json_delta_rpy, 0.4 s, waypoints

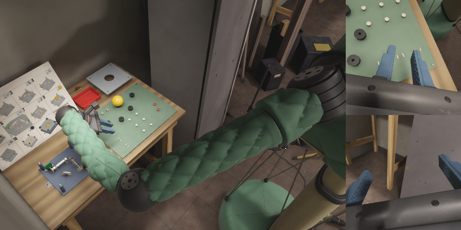R 243 -120 693, 80 58 -14, 59 -73 34, 110. L 681 559 969, -28 -66 -70, -91 42 -4, 27. Base. Camera -17 894 1983, 44 -45 -78, -69 -72 3

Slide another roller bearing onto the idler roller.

{"right": {"position": {"x": 0.0, "y": 0.1, "z": 0.0}}, "left": {"position": {"x": 0.8, "y": -146.8, "z": -6.4}, "rotation": {"roll": -7.4, "pitch": 3.8, "yaw": 7.9}}}
